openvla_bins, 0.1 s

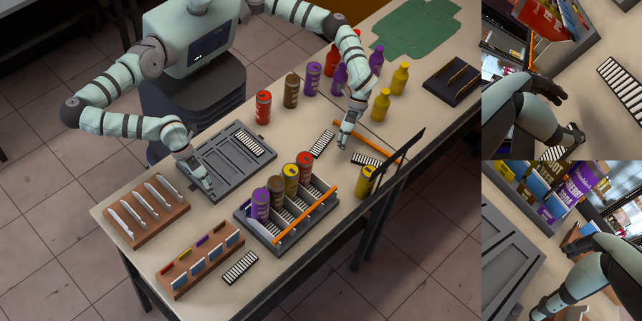R -125 67 1688, 0 57 82, 67 62 -42, 81, tips 13 -10 103, 18 89 104, 3 90 105. L 342 -70 1791, 10 60 79, 44 -74 51, 49, tips 13 -8 105, 20 -70 106, 6 -70 106. Base. Camera 1511, 0 -57 -82

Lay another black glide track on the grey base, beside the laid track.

128 128 128 128 128 128 255 128 128 128 128 128 128 128 128 128 140 137 127 126 129 125 156 128 128 128 128 128 128 128 128 128 128 128 128
